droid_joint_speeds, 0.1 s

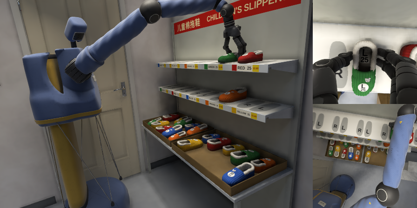R joints 126 28 -137 47 -74 40 -170, 1034 -501 675, 26 4 -96, 12 -99 0, 54, tips 0 -39 176, 15 38 178, -15 38 178. Torso joints 668. Base. Camera 172 -1548 729, 27 93 -26, 95 -31 -9

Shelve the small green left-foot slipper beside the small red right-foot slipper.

[-0.02, -0.02, -0.02, -0.05, 0.00, 0.03, -0.02, 0.74, 0.000, 0.000, 0.000, 0.000, 0.000, 0.000, 0.000, 0.000, 0.000, -0.001, 0.000, 0.000, 0.00]
